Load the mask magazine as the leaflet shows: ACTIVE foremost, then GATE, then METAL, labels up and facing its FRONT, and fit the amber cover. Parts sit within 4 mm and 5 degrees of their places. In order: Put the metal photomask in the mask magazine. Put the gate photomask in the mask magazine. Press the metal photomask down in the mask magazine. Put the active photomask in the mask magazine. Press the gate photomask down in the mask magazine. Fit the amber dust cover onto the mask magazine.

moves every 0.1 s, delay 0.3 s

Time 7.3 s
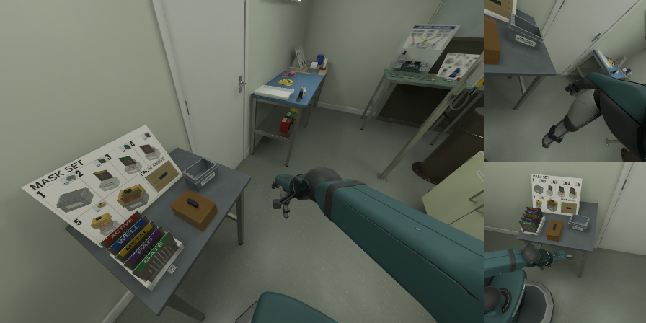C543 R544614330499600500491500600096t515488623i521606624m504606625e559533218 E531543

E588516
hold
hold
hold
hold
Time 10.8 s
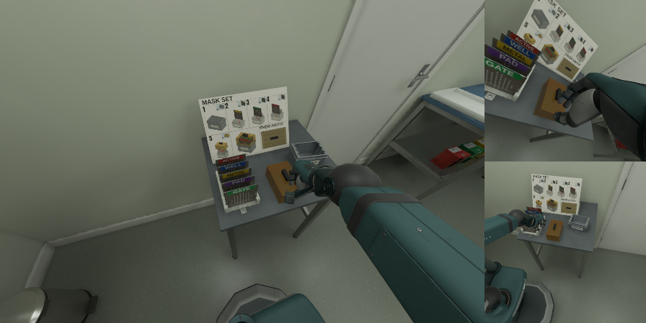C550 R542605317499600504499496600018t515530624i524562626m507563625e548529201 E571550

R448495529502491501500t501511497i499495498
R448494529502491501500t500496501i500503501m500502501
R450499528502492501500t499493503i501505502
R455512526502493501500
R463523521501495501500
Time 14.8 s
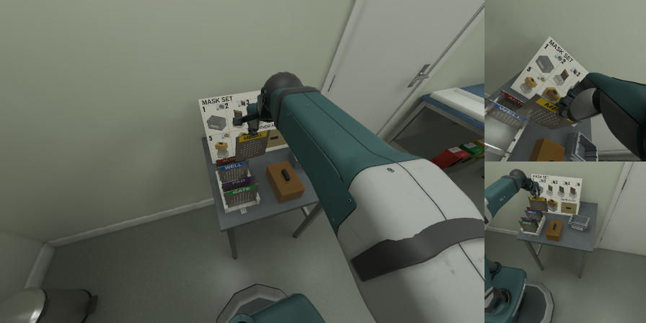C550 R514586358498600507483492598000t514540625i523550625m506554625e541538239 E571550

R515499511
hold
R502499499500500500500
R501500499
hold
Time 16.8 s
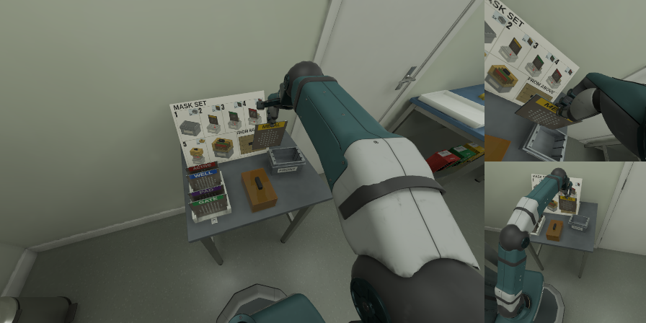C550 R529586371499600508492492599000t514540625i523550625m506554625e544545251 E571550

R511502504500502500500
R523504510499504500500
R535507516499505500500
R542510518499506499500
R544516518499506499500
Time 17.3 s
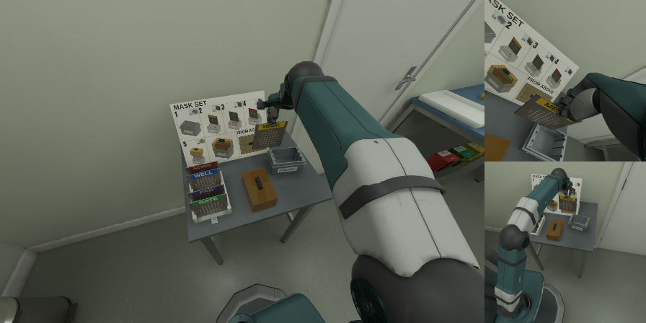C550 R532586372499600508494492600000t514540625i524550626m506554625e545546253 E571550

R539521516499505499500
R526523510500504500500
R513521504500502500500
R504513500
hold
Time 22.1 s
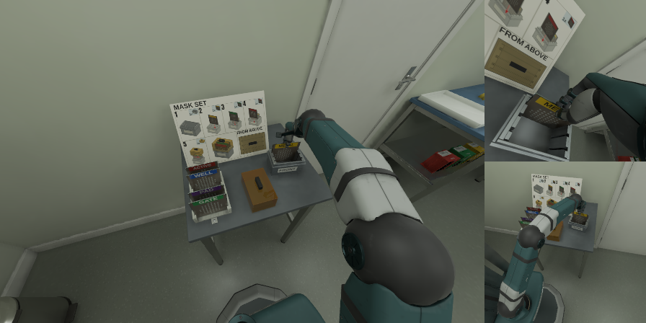C550 R552621381500600505504495600005t515536625i523554627m507557625e550555262 E571550

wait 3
R500499499
R500495499
R500488499
R499480498t500496500i500504500m500505500
R496472495500499500500
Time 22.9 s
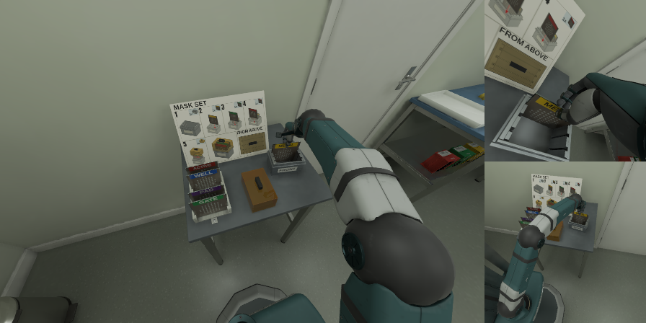C550 R552620381500600505504495600006t515537624i523558625m507557625e550555262 E571550

R488474486500498500500m500504500
R476485472500496500500
R467496462501495500500
R465500459501494500500
R464501459500494500500
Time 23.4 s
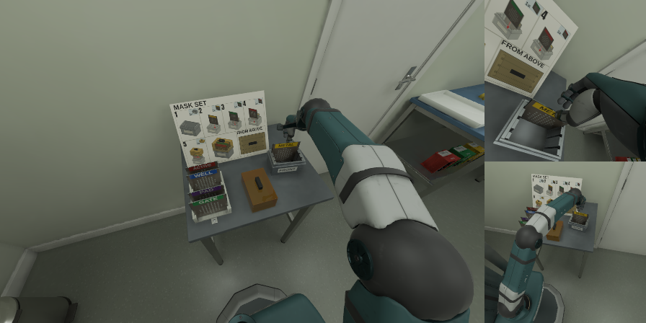C550 R548610377500600506503494600014t515533624i523562625m507562625e549548255 E571550

R464502458499493500500
R463501458500493500500
R463501458500493500500
R463502459500492500500
R463502459499492500500
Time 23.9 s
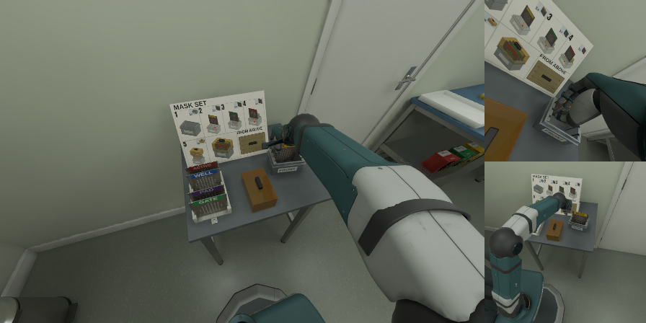C550 R533610358500600507493493599014t515533624i523562625m507562625e545539240 E571550

R462501459499492500500
R463501459500491501500
R467501464500492500500
R474501472499494500500
R483501483499496500500
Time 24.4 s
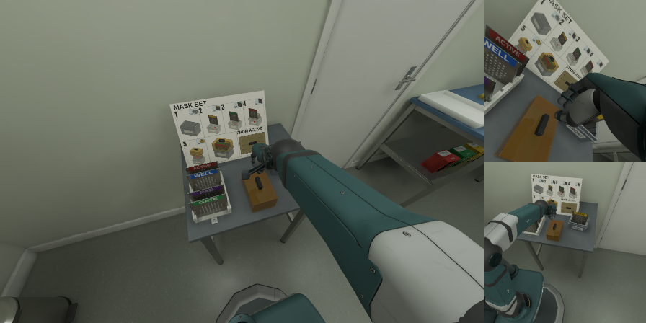C550 R514611334499600508477492597014t515533624i523562625m507562625e543531220 E571550

R491501492
hold
hold
hold
hold
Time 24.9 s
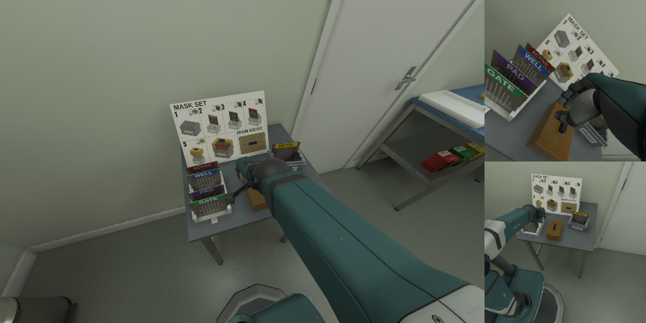C550 R505611324498600508469492595014t515533624i523562625m507562625e543530215 E571550

B499500500
B491500500
B476500500
B460500500
B449500499
B446500499
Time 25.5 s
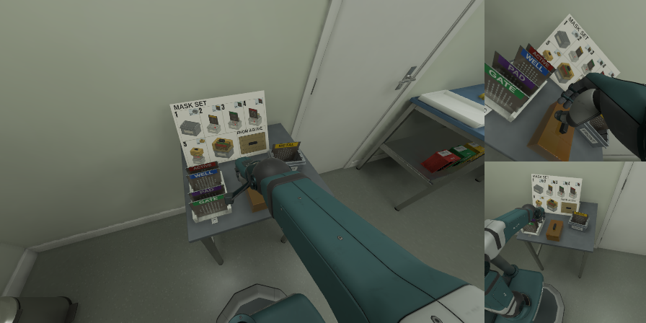C550 R504611324498600507470492595014t515533624i523562625m507562625e542530215 E571550

B450500499
B462500500
B478500500
hold
hold
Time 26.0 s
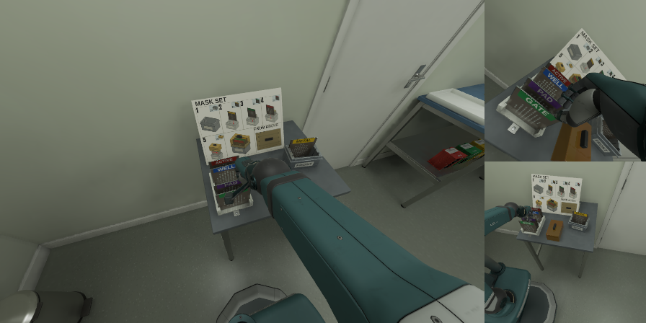C550 R505611324498600507469492595014t515533624i523562625m507562625e544530215 E571550

hold
hold
hold
hold
R498508499500500500500
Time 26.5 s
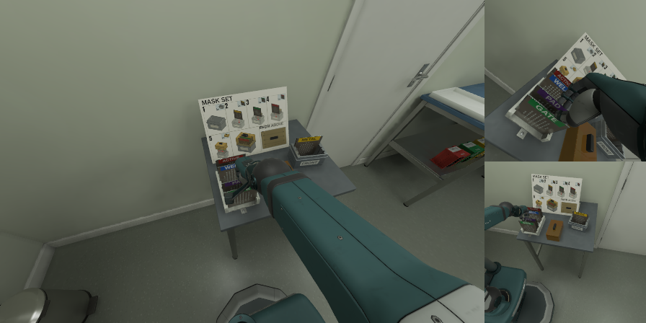C550 R505611324498600507470492595014t515533624i523562625m507562625e543530215 E571550

R496516498500500501500
R496520499
R498518499
R499514499
R500511499t500504501i500495500m500496501
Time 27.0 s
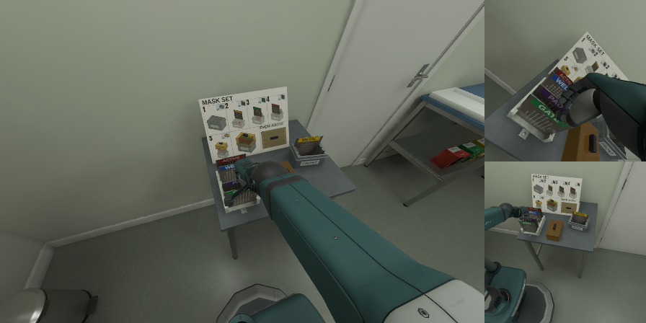C550 R504614324497600507470492595014t515533624i523562625m507562625e543531216 E571550

R500507500
R500504500i500495500m500495500
Rt500506500i500494500m500494500
Rt500506500i500495500m500494500
Rt500506500i500494500m500494500
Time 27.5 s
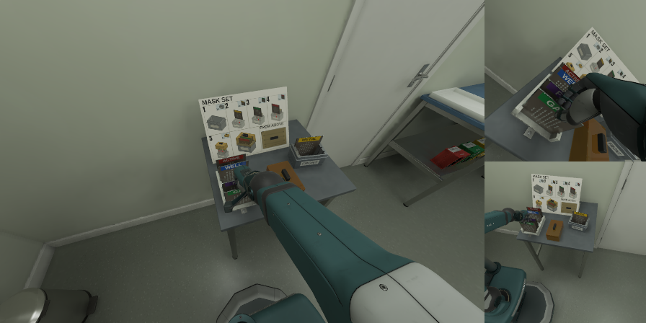C550 R503621324497600507470492595009t515535625i524559626m507559626e542531219 E571550

Rt501504499i500497499m500498499
R500499500t501509496i499496498m499496497
R500493500t502514494i498494496m499495496
R500483500t502515494
R500469500t502517495i499493497m500494498
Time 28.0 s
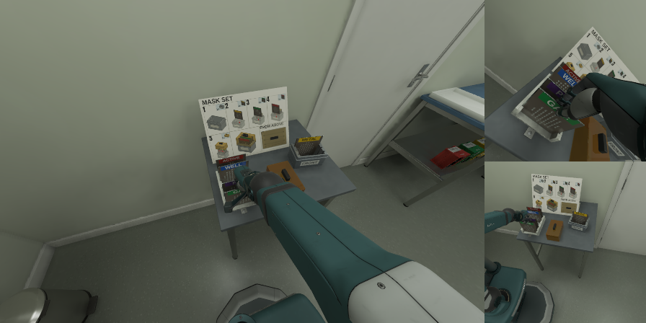C550 R503621324497600507470492595000t515539626i524553627m507553626e542531219 E571550

R500458500t502515495
R500450500i498491497m499492497
R500447500
R501447502
R503450506500501500500
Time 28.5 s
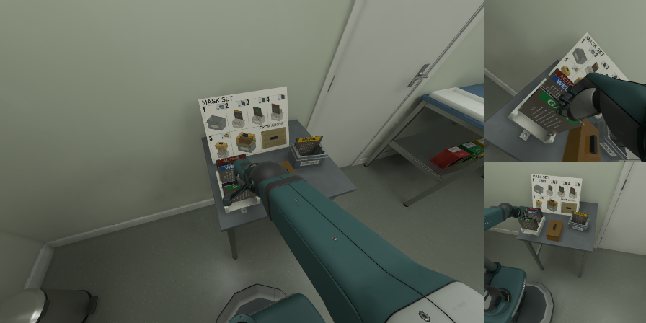C550 R503608324497600507470492595000t515541625i525553626m507553626e544530213 E571550

R512468520499504500500
R522487534499506500500
R528500543500508500500
R529501543501508500500
R530500541501507500500
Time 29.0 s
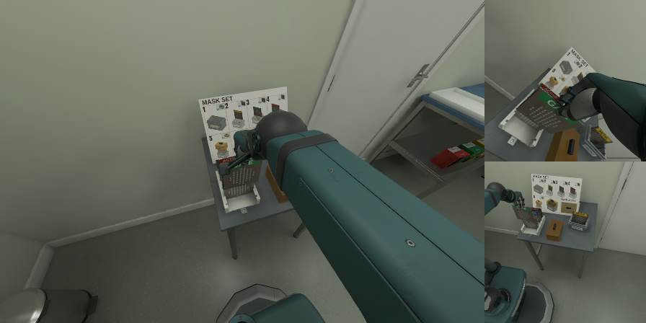C550 R506586329497600507473493596000t515540625i524552626m506553626e544531216 E571550

R531500542501507500500
R531500543501507500500
R529500541501506500500
R524500534501504500500
R518501524500503500500
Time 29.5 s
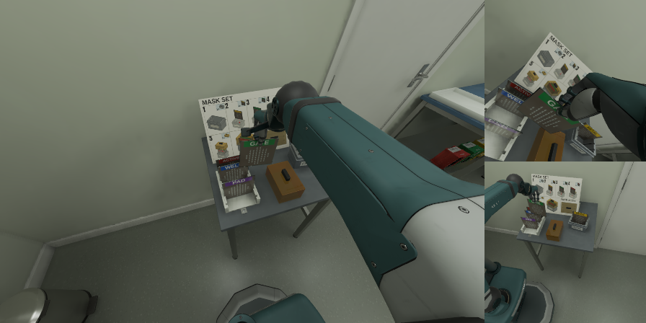C550 R519586349498600507484493599000t515540625i524552626m506553626e543534230 E571550

R510500512
hold
R501499500501500500500
R501499500501500500500
hold
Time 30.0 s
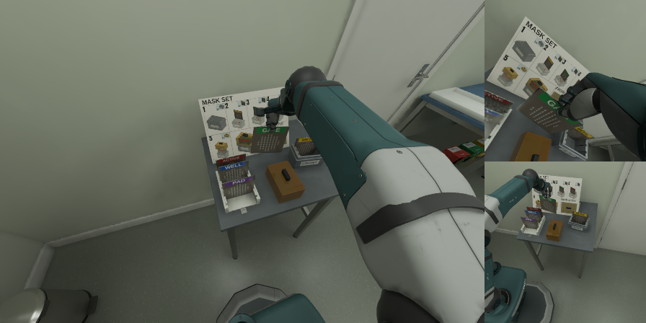C550 R529586364499600507492493599000t515540625i524552626m506553626e544541244 E571550

hold
hold
B503500500
B512500500
B524500500
B538500500
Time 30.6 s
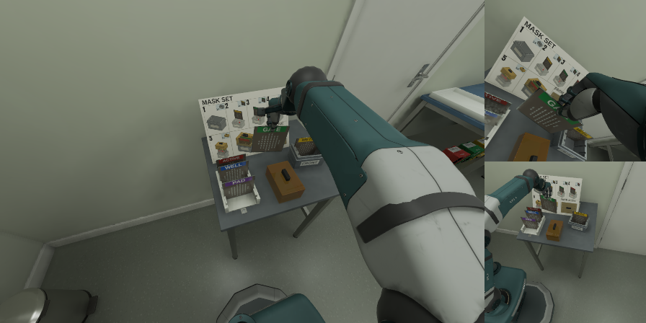C550 R529586364499600508492492599000t515540625i524552626m506553626e544541244 E571550

B549500500
B558500501
B564500501
B567500500
B567500500
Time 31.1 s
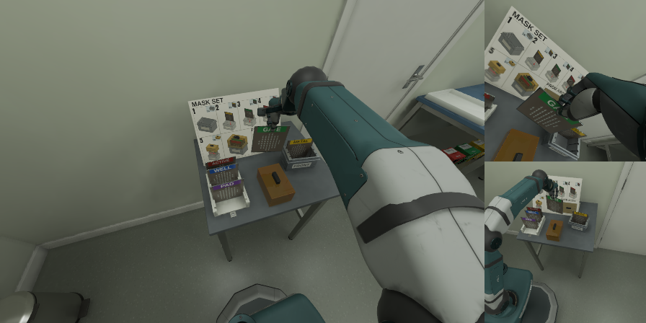C550 R529586364499600508492492599000t515540625i524552626m506553626e544541244 E571550

B565500500
B560500500
B551500500
B539500500
B527500501
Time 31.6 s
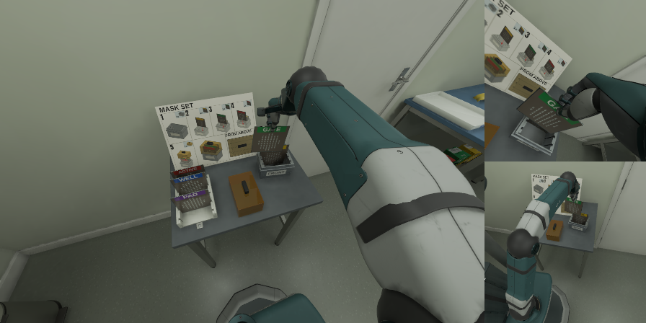C550 R529586364499600508492492599000t515540625i524552626m506553626e544541244 E571550

B514500500
hold
hold
hold
hold
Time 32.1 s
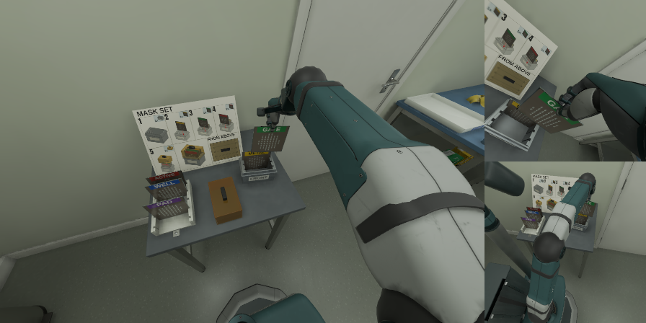C550 R529586364499600508492492599000t515540625i524552626m506553626e543541243 E571550

hold
hold
R487501497500498500500
R476504496500496500500
R477516496501496500500
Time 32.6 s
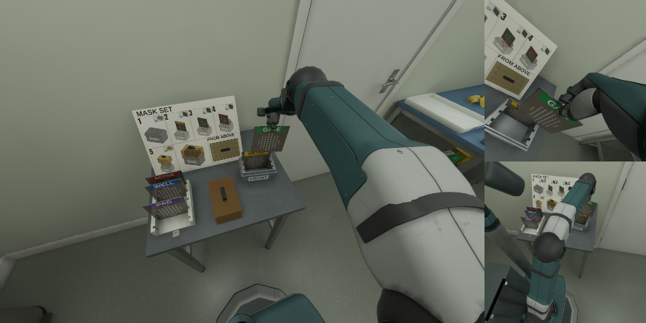C550 R529586364499600508492492599000t515540625i524552626m506553626e544541244 E571550

R487529497
R495532498
R498526499
R500515500500500500500
hold
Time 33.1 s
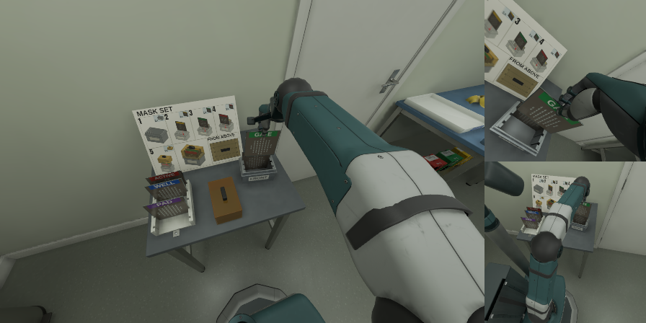C550 R522592363498600508487492599000t515540625i524552626m506553626e542540243 E571550

hold
hold
hold
R499501500
R497503500
